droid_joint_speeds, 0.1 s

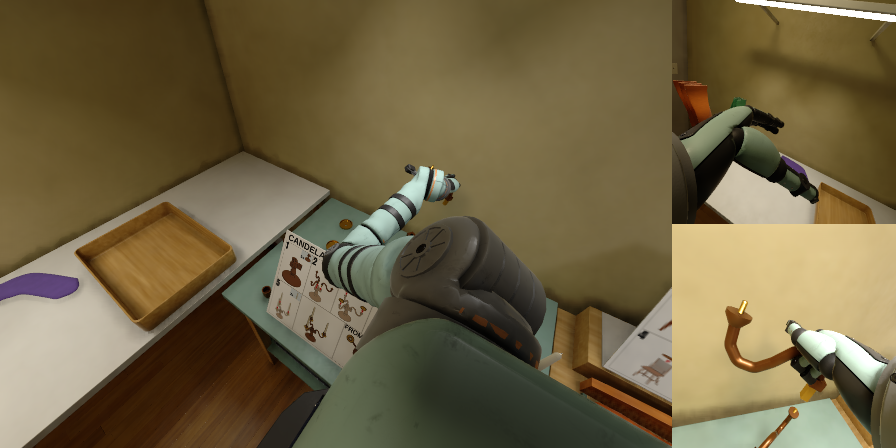R joints 39 16 101 99 -27 -58 47, 150 -762 313, 19 -43 -88, -60 -76 24, 0, tips 45 84 65, 19 39 47, 4 38 45. L joints -10 137 28 128 -144 46 -24, 470 220 701, 68 -58 -44, -69 -71 -13, 81, tips 13 10 103, 18 -89 104, 3 -89 105. Torso joints 441. Base. Head -54 45. Camera 43 -67 816, 41 -57 -71, -81 -59 0

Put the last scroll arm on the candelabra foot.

[0.06, 0.02, 0.06, -0.01, -0.03, 0.07, -0.09, 1.00, 0.000, 0.000, 0.000, 0.000, 0.000, 0.000, 0.000, 0.000, 0.000, -0.01, 0.01, 0.01, 0.00, 0.00, 0.00, 0.01, 0.00, 0.000, 0.000, 0.000, 0.000, 0.000, 0.000, 0.000, 0.000, 0.000, 0.000, 0.000, 0.000, 0.00, 0.00, 0.00]
